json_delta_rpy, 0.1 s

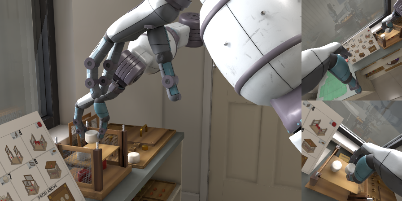R 765 132 168, 4 -5 -100, 100 -4 5, 36, tips 21 28 153, 34 84 155, 9 85 154. L 460 547 410, 0 1 -100, -100 2 0, 119, tips 21 14 152, 30 -130 154, 6 -130 154. Base. Camera 231 1171 543, 30 -93 -23, -95 -31 0

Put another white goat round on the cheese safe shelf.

{"right": {"position": {"x": 0.4, "y": 0.3, "z": -2.7}, "grip": 0.18}}
